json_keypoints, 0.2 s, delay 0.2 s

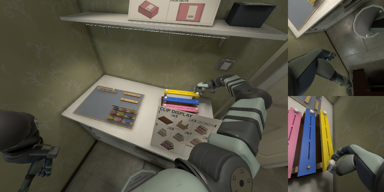R 431 -670 162, -1 1 -100, 98 18 -1, 25, tips 13 20 104, 20 58 106, 6 58 105, -8 34 54. L 265 248 338, -71 44 -55, -62 0 79, 81, tips 13 10 103, 18 -89 104, 3 -90 105, -11 -90 102. Base. Head -26 47. Camera 125 -37 718, 61 -29 -73, -43 -90 0
{"right": {"points": [432.2, -671.0, 282.4, 409.0, -673.6, 162.5, 453.7, -665.7, 162.3], "thumb": [12.6, 20.0, 104.5], "index": [19.7, 57.8, 105.5], "middle": [5.7, 58.3, 105.4], "ring": [-8.2, 34.5, 53.8]}, "left": {"points": [349.7, 194.5, 403.7, 233.9, 247.7, 377.1, 296.1, 248.1, 298.0], "thumb": [12.6, 10.3, 103.3], "index": [17.7, -89.0, 104.3], "middle": [3.4, -89.5, 105.3], "ring": [-10.6, -90.1, 102.1]}, "base": [0.0, 0.0, 0.000], "head": [-0.449, 0.821]}

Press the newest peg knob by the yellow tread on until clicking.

{"right": {"points": [437.4, -669.7, 296.2, 414.1, -672.4, 176.3, 459.0, -664.4, 176.1], "thumb": [12.9, 19.7, 104.5], "index": [19.6, 57.9, 105.5], "middle": [5.7, 58.4, 105.4], "ring": [-8.3, 33.6, 55.2]}, "left": {"points": [349.7, 194.7, 403.7, 233.9, 247.8, 377.1, 295.9, 248.3, 297.9]}}
